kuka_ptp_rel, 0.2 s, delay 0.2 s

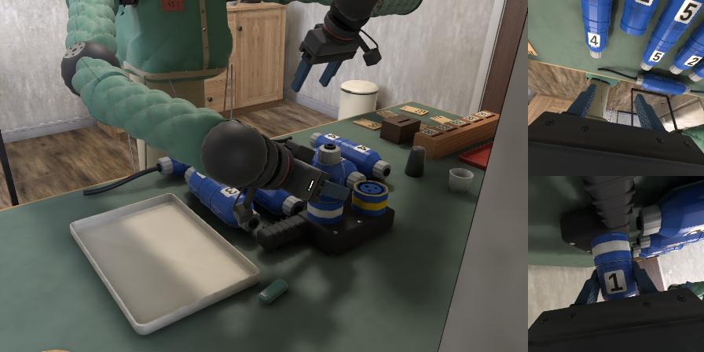R joints 74 14 -59 36 -61 86 -87, 1053 -55 853, -17 86 -49, -98 -20 -1, 53. L joints 90 28 -86 82 117 -105 70, 800 60 948, -48 -11 -87, 19 -98 1, 68. Torso joints 547. Camera 1604 -448 1205, -80 40 -45, 44 90 2

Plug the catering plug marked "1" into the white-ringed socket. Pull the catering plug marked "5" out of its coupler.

R: GRIP(42.6)
